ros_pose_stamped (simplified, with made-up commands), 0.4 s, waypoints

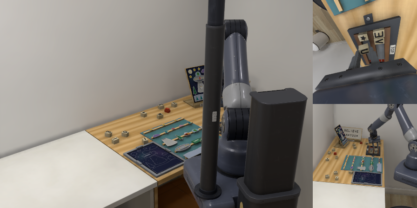R 501 -186 66, -8 -31 -95, 87 45 -22, 28. Base. Camera -1013 522 844, 90 -19 -39, -21 -98 -1
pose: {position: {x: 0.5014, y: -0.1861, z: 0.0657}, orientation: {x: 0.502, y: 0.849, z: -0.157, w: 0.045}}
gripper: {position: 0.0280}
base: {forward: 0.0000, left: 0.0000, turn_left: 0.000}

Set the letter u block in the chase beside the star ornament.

pose: {position: {x: 0.5001, y: -0.1829, z: 0.0658}, orientation: {x: 0.506, y: 0.847, z: -0.156, w: 0.048}}
gripper: {position: 0.0200}
base: {forward: 0.0000, left: -0.0001, turn_left: 0.000}
